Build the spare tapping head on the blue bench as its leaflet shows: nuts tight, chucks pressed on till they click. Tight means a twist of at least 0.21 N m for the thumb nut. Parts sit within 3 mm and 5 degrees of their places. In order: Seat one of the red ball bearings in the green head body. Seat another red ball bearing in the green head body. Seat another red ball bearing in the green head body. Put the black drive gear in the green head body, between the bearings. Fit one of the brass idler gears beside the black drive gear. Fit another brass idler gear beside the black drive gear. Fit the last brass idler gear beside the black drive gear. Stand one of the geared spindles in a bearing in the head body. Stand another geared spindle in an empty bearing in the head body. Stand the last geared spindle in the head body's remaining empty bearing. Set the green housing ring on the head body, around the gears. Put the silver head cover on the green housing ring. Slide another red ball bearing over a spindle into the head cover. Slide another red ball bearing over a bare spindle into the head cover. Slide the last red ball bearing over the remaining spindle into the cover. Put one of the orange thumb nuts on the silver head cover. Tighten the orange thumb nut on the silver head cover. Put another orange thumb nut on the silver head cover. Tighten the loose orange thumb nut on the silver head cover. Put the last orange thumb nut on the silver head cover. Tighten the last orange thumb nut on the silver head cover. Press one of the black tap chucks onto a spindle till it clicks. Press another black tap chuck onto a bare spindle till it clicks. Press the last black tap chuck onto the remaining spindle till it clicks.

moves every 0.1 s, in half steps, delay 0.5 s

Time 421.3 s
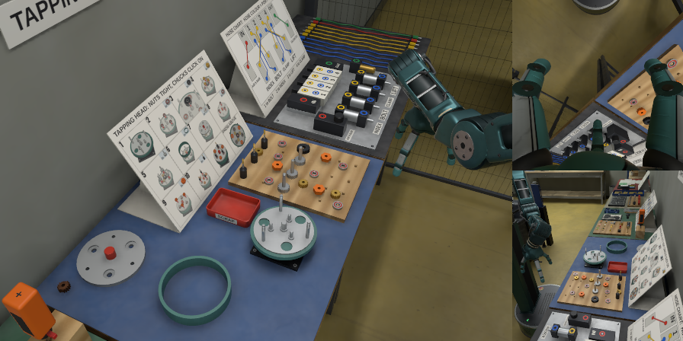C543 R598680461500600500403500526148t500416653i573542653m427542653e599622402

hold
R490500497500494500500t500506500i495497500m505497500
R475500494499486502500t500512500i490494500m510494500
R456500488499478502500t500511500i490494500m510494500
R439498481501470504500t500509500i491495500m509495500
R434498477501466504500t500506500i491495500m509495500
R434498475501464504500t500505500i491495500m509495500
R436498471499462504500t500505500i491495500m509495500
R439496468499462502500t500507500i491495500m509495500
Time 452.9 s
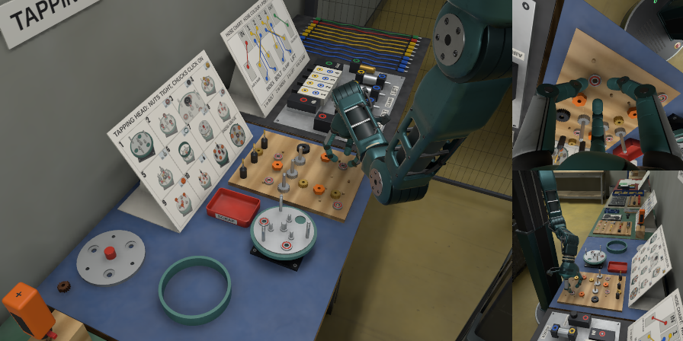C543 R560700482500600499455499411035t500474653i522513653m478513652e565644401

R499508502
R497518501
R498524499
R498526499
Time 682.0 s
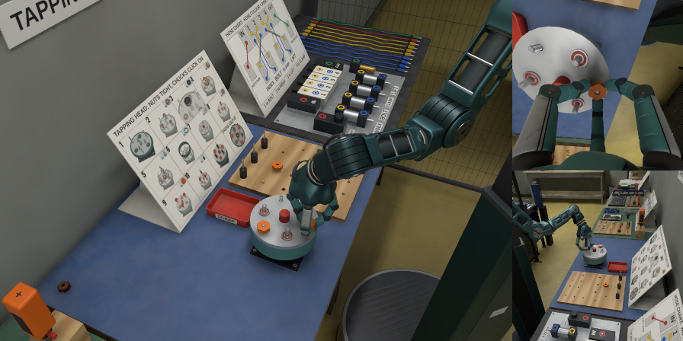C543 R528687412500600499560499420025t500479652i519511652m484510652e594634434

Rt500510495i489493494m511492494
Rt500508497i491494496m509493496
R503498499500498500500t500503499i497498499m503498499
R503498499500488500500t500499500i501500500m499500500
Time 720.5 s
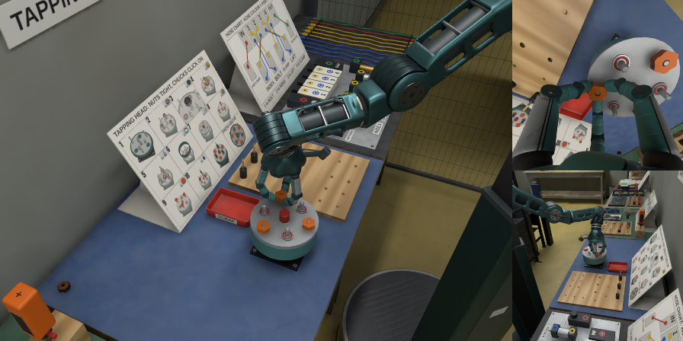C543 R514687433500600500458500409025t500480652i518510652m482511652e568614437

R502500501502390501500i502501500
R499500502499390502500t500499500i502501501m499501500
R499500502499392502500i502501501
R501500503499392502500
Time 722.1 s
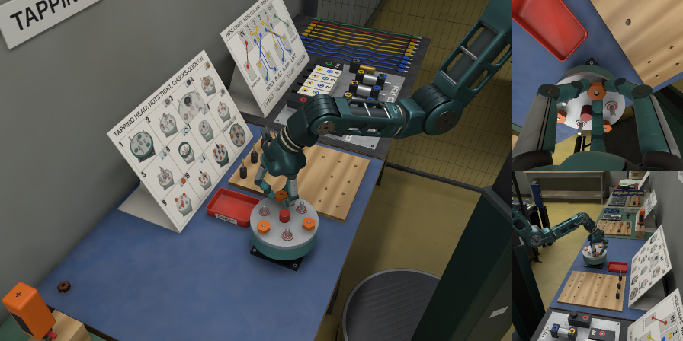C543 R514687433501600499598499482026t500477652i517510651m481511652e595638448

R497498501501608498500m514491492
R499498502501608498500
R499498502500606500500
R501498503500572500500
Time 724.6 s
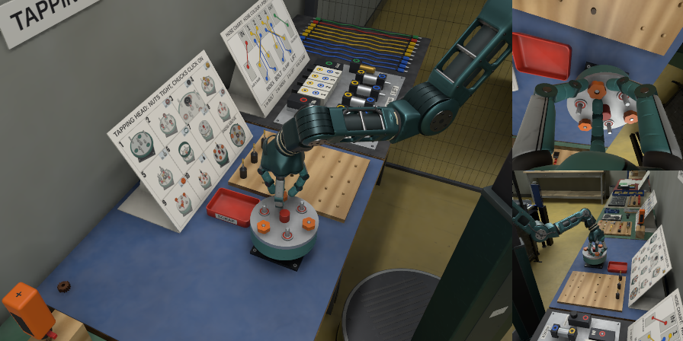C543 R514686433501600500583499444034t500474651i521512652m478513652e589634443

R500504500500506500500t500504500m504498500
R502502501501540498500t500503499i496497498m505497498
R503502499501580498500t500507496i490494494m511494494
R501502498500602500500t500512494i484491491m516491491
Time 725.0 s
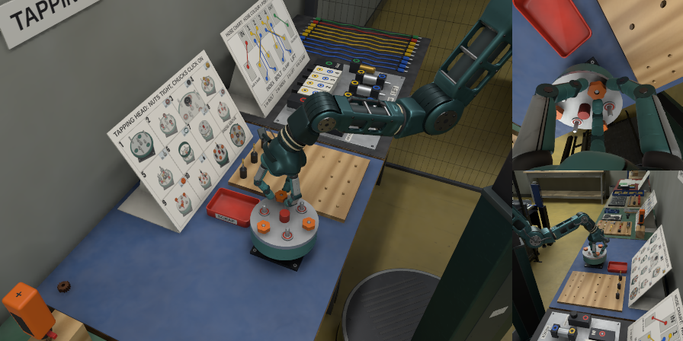C543 R514686433500600500600500502032t500476652i520512653m479512653e595638449

R500500500500608500500t500513494
R500498500500610500500t500512495
R500498500502610501500
R500498500501608498500i486492493
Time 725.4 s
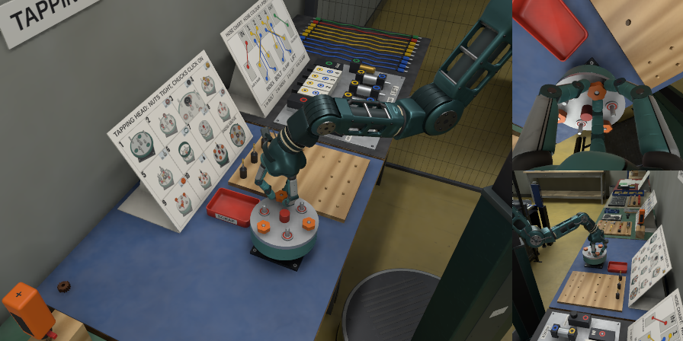C543 R514687433500600500598500482026t500478653i517510653m482510653e595638448

R499498502501608498500
R499498502500608500500
R501498503500606500500
R501498503501572498500
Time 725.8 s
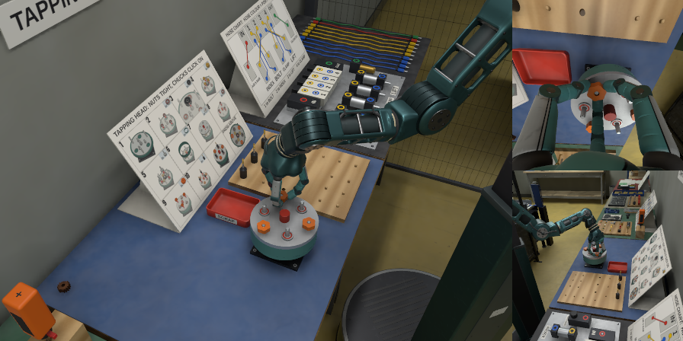C543 R514687433500600499556500417024t500479652i516509652m483510652e587633442

R503498503501530498500
hold
hold
R504498501500500500500
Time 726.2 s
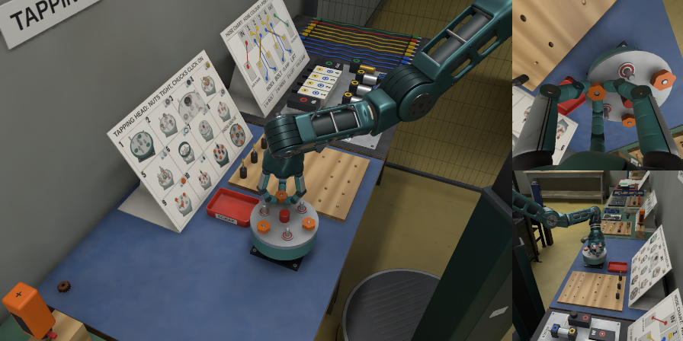C543 R514687433499600500479500402024t500479652i517510652m483510652e574620437

hold
hold
hold
Rt500510495i487492492m514491492
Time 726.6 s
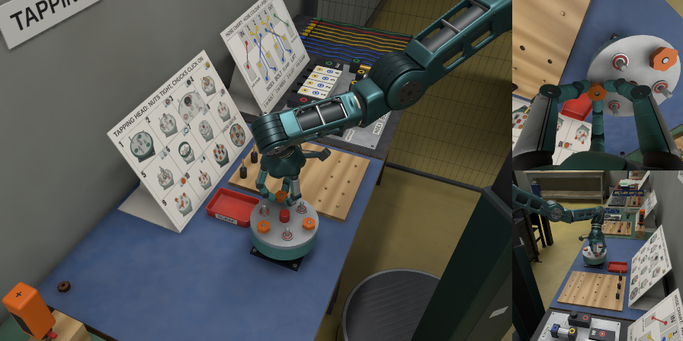C543 R514687433500600500456500410024t500479651i517510652m483510652e567613437

R501498503500496500500t500505498i493496497m507496497
R501498503500488500500t500499500i500500501m501500500
R501498503500450500500i501500500m499500500
R502500501497412501500t500498500i501501500m499501500
R504500501497394501500t500498500i501501499m498501500
R502500501499390502500t500498499i502501499m498501499
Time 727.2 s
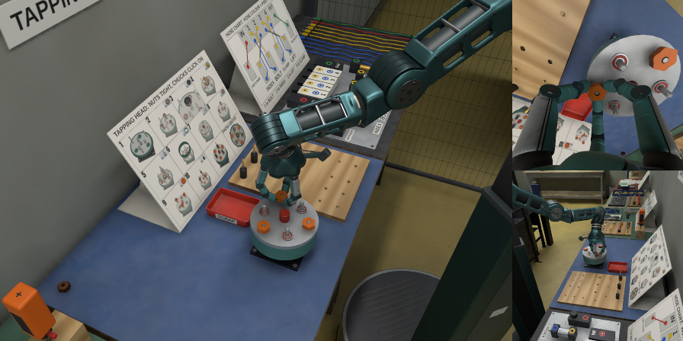C543 R514687433500600500456500410024t500479651i517510652m482510652e567612437

R500500500501390503500
R500502500501390503500t500501500
R500502500500390500500t500500501i502501500m498501500
R502500501500392500500t500499501
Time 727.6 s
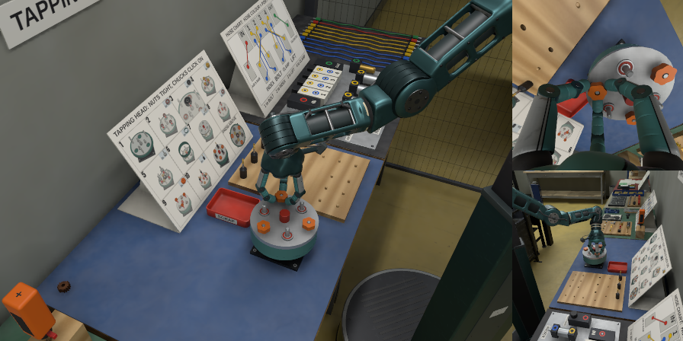C543 R514687433500600499489500401028t500477652i519511653m481511653e573620437

R501500503499392502500i502501501
R501500503499398502500t500501501i499499501m501499501
R499500502499438502500t500504501i497498501m503498501
Ri495497500m504498500
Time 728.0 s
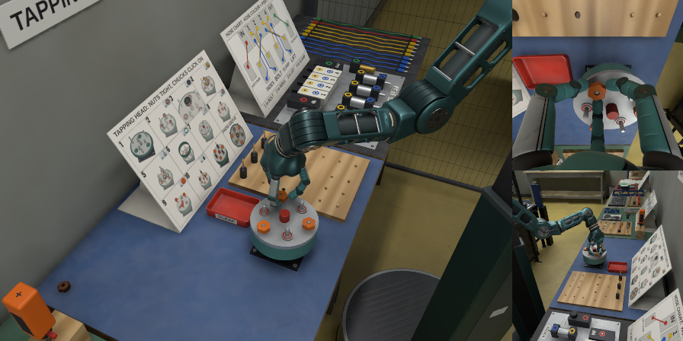C543 R514687433500600500565500424032t500475651i520512652m479512652e587633442

Ri495497500m505497500
R500502500498510499500t500503498i497498498m503498498
R502500501498548499500t500508496i492495495m508495496
R502500501501586498500t500512494i486492492m513492492
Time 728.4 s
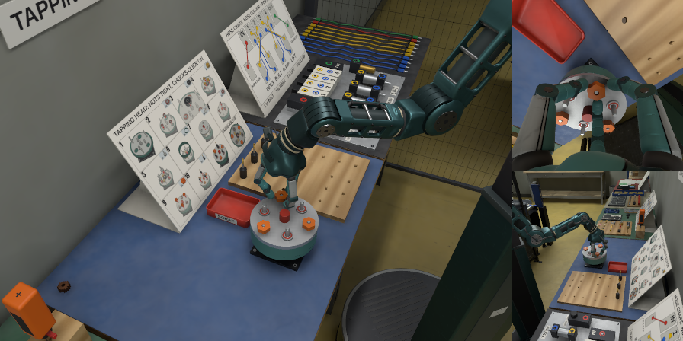C543 R514687433500600500600500493035t500475652i522513653m478513652e595638448

R501500498503604499500t500514494i485491492m515491492
R501498498502608501500i486492493
R500498500502610501500
R500498500500610500500
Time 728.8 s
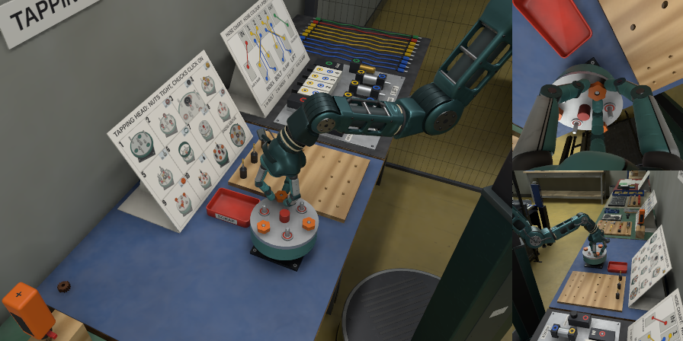C543 R514687433500600500600500499027t500478653i518511653m481511653e595638449

R500498500500608500500
R500498500501608498500
R500498500501608498500
R500498500500602500500
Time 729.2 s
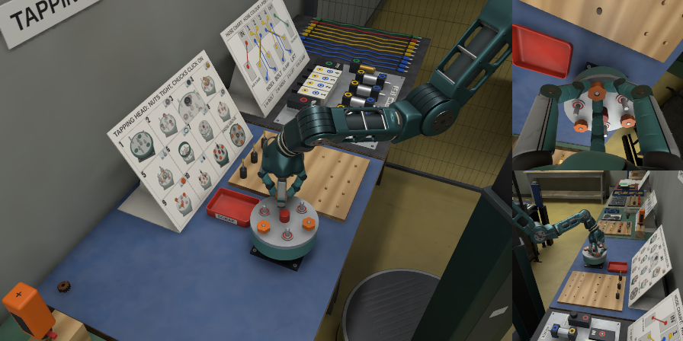C543 R514687433500600500576500435024t500479652i517510651m482510651e590634443

R501496503500564500500
R501496503501524498500
hold
hold
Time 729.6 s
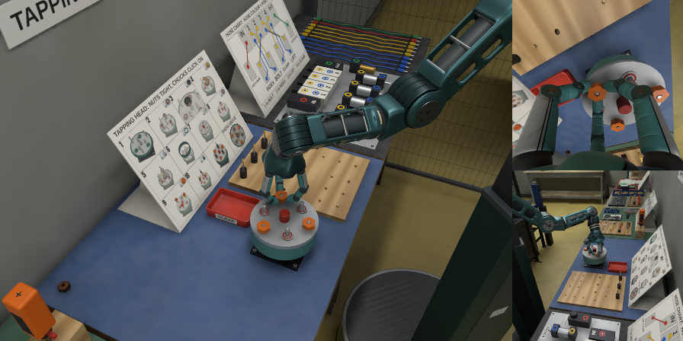C543 R514687433500600500505500400024t500479652i517510651m482510651e577623438

R501498503499498502500t500509497i489494495m511493495
R501498503499488502500t500503499i496498499m504498499
R502498501500452500500t500499500i501500500m499500500
R500500500500412500500t500499500
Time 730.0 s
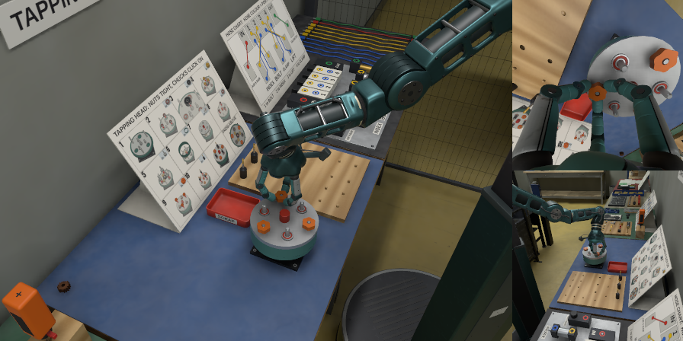C543 R514687433500600500457500410024t500480652i517510652m482510652e567613437

R500500500499392502500t500498499i501501499m499501499
R502500501499390502500t500498500i502501500m498501500
R502500501500392500500t500498500i502501500m498501500
R502500501500392500500t500498500i503502500
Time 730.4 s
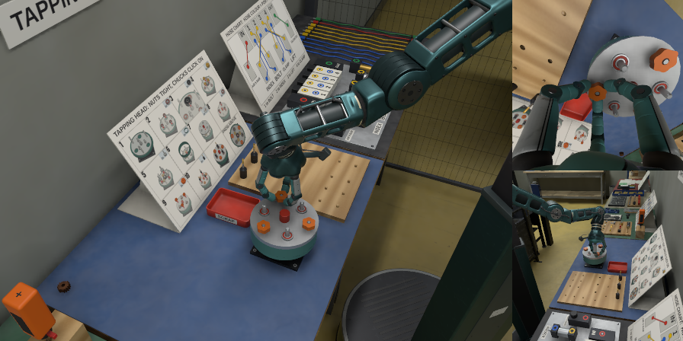C543 R514687433500600500459500409025t500479652i517510652m481511652e568614437

R499500502499390502500
R501500503499390502500t500499500m499501500
R501500503499392502500
R501500503499400502500t500502501i499499501m501499501
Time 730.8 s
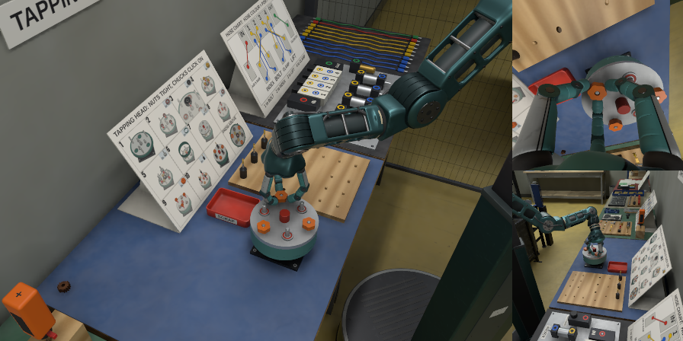C543 R514687433500600499529499404029t500477652i519511652m480512652e581627439

R499502502499438502500t500504501i497498501m503498501
Rt500505500m504498500
Rt500505500i495497500m505497500
R502500501500510500500t500504498i496497498m505497498
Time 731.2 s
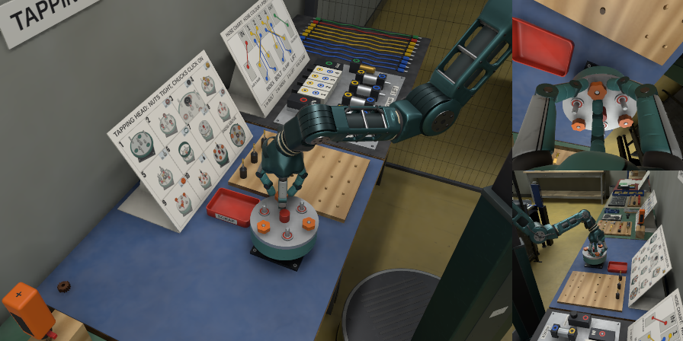C543 R514687433501600500590499456034t500475652i522513652m478512652e592636445

R502500501501546498500t500508496i491495495m510494495
R502502501501586498500t500511494i488493493m513492492
R502500501500606500500t500512495m513492493
R500498500502608501500t500513494i488493493m514491492
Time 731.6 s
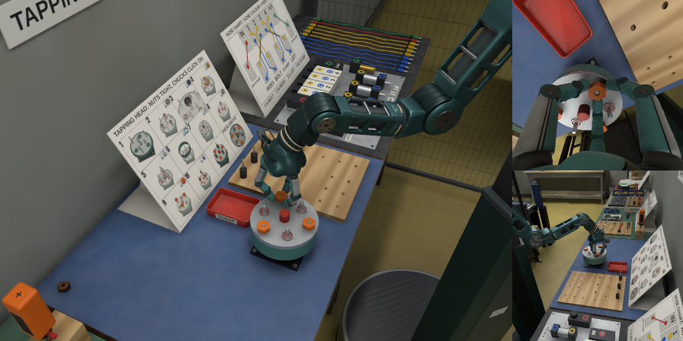C543 R514687433500600500600500502029t500477653i520512653m480512653e595638449

R500498500502608501500
R500498500500608500500m514491492
R500498500500610500500
R500498500501610498500
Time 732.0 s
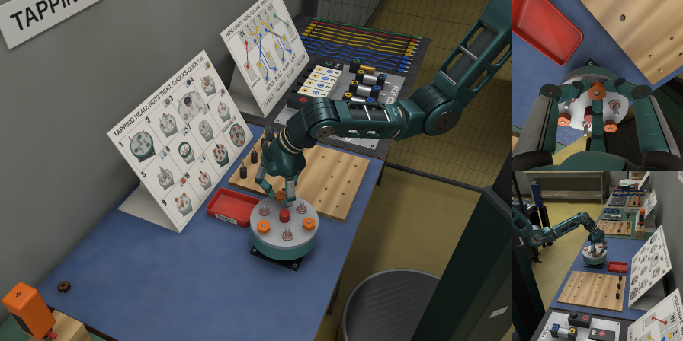C543 R514687433501600500595499469025t500479652i517510651m482510652e593637447

R500498500501608498500
R501498503500600500500
R501496503500562500500
R503496503501524498500
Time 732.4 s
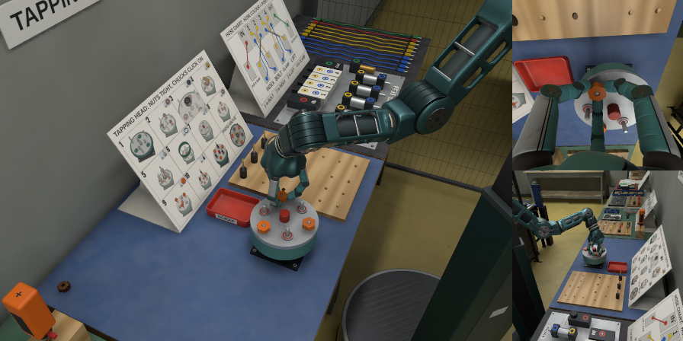C543 R514687433500600499544500410024t500479652i517510651m482510652e584630440

hold
hold
R504498501500500500500
hold
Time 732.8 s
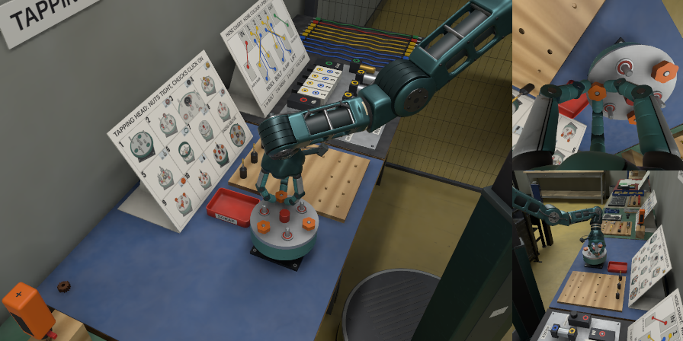C543 R514687433500600500467500406024t500479652i517510651m482510652e570616437

hold
Ri488492494m514490492
Rt500510496i489493495m512492494
Rt500504498i496497498m505496497
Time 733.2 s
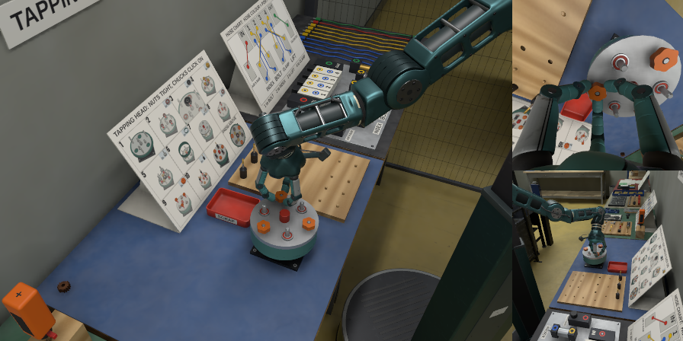C543 R514687433500600500457500410024t500480652i517510651m482510652e567612437

R501498503499492502500t500499500i501500500m499500500
R501498503497458501500t500499500
R502498501498418499500t500498500i501501500m499501500
R502500501500396500500t500498500i501501500m498501500
R500500500501390503500t500497500i502501500
R500502500499390502500t500498500
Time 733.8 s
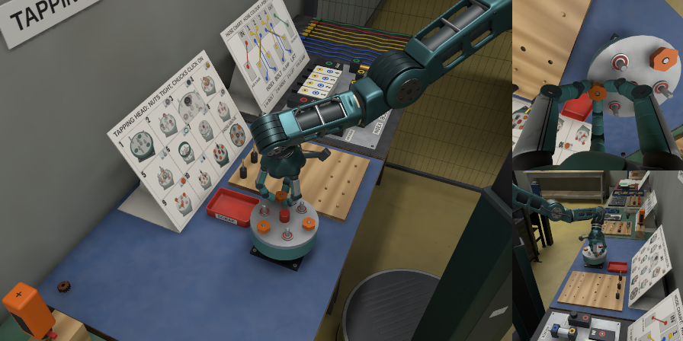C543 R514687433500600500456501410025t500479652i518510651m481511652e567612437

R500502500499390502500
R502500501499390502500t500499500i501501500m499501500
R502500501499390502500t500499500i502501500
R501500503499392502500t500499500
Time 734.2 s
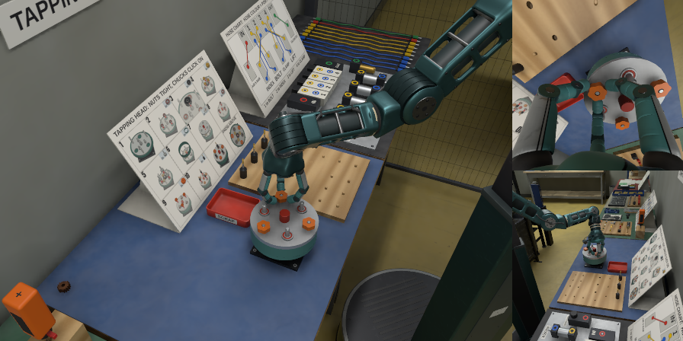C543 R514687433501600500515499401030t500477652i520511652m479512652e576623438

R501500503499394502500t500501500i500500501m501500500
R499500502499428502500t500504500i497498500m503498500
Ri497498500
Rt500504500i496498500m503498500
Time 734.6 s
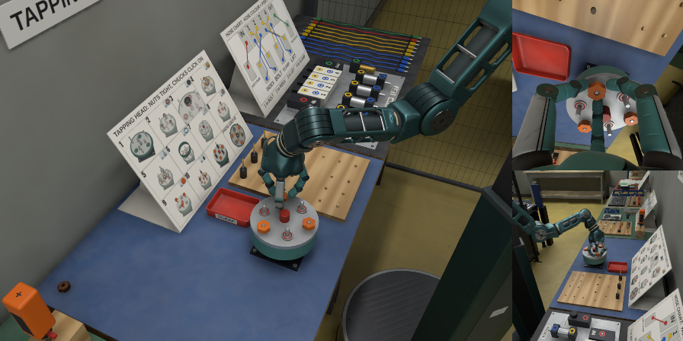C543 R514687433501600500583499444034t500475652i521512652m478513652e589634443

R500500500500506500500t500499500i496498500m503498500
R502500501501540498500t500501499i498499499m502499499
R503500499501580498500t500505498i495497497m506496497
R501500498500602500500t500510496i492495495m510494495
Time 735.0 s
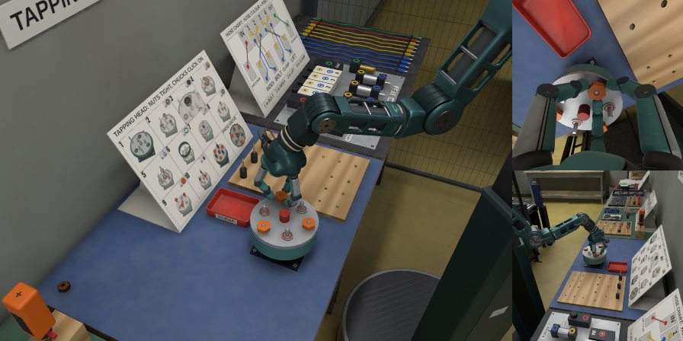C543 R514687433500600500600500502031t500476652i521512652m480512652e595638449

R498500499500608500500t500512495i490494495m512493494
R498500499500610500500t500513494i489493494m513492493
R500500500502610501500i488493494m514491493
R500498500502610501500t500512495
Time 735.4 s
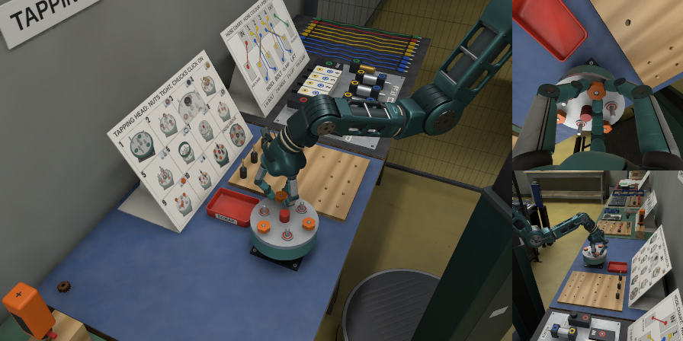C543 R514687433501600500598499482027t500476652i518510652m481511652e595638448

R500498500501608498500m514491493
R499498502501608498500
R499498502500604500500
R501498503500572500500
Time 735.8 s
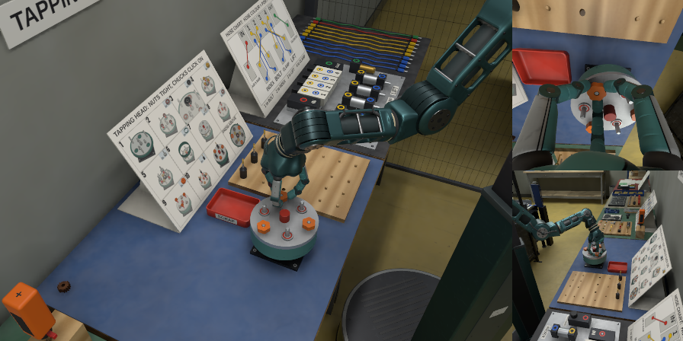C543 R514687433500600499556499417024t500479651i517510651m482510651e587633442

R501498503501530498500
hold
hold
R501496503t500510496i490493495m512492494
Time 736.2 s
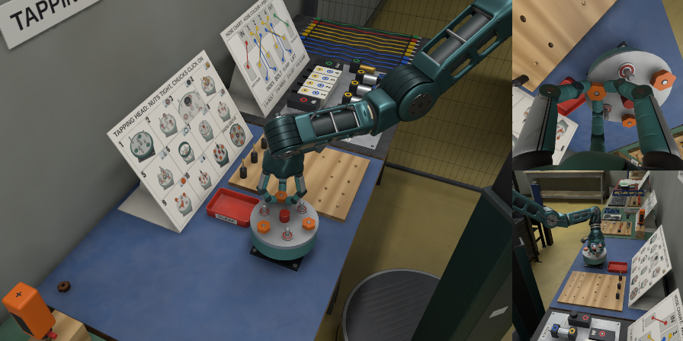C543 R514687433500600500479500402024t500479651i517510651m482510651e574620437

R501494503497490501500t500504498i496497498m505497497
R501494503497452501500t500499500i501500500m500500499
R501496503499412502500m499500500
R502498501499392502500t500498500i501501500m499501500
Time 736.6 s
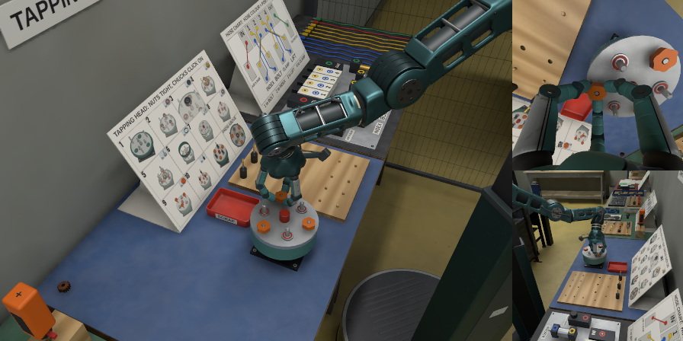C543 R514687433500600501457501410024t500479651i517510651m482510652e567612437

R502500501500390500500t500498500i501501499m498501500
R500500500502390501500t500497500m498501500
R500502500499390502500t500498500i502501500
R500502500499390502500
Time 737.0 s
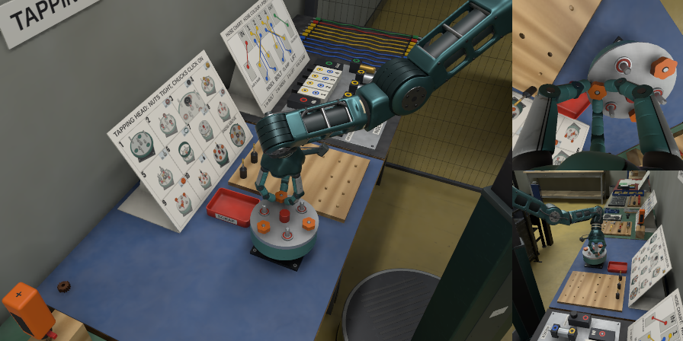C543 R514687433500600499479499402027t500478652i518511652m481511651e570616437

R502500501499392502500t500499500i502501501m498501500
R502500501499392502500i503502501
R500500500497398501500t500501501i500500501m502499501
R497502501499436502500t500503501i497498501
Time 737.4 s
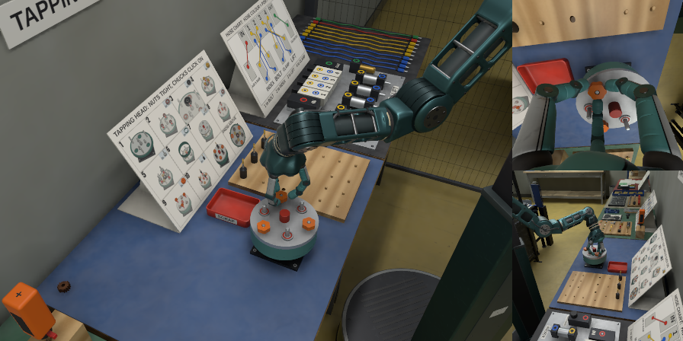C543 R514686433501600500557500418032t500475652i520511651m479512652e584630440

R497504501t500504500m504498500
R500504500498500499500t500505500i496498500m505497500
R502502501498510499500t500502499i498499499m503498499
R502502501500548500500t500506497i492495496m508495496
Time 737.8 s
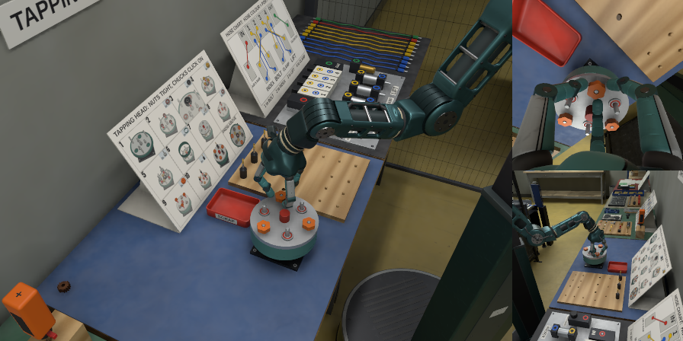C543 R514686433501600501599499484035t500474652i522513652m477513652e594637447

R502502501500586500500t500511495i486492493m514492492
R500500500500604500500t500513494i485492492m516491491
R500500500501608498500i487492493m515491492
R500498500501610498500
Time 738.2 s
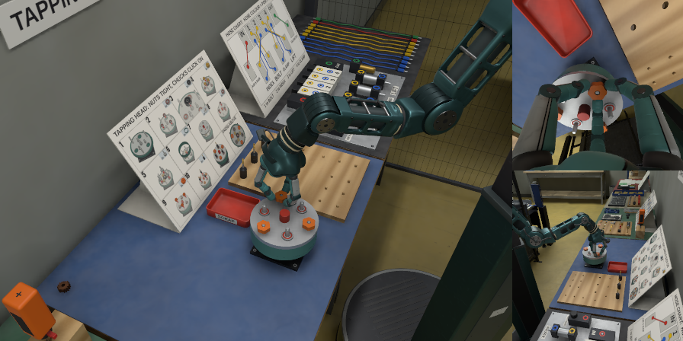C543 R514687433500600500600500501028t500478653i519511653m481511653e595638449

R500498500502608501500t500512495
R500498500502608501500
R500498500500608500500
R499498502501608498500
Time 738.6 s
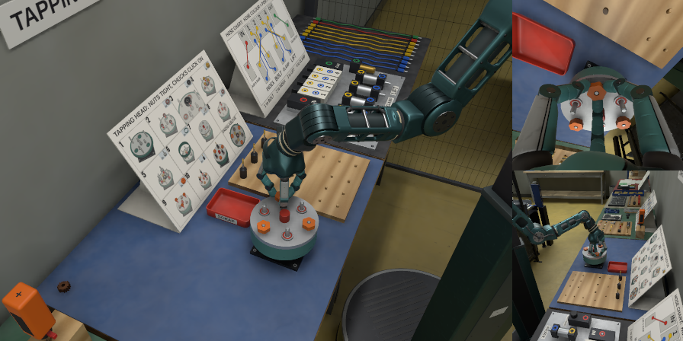C543 R514687433500600499582499442024t500479652i516509651m482510652e592636445

R501498503501602498500
R501498503501564498500
R503498503500524500500
hold
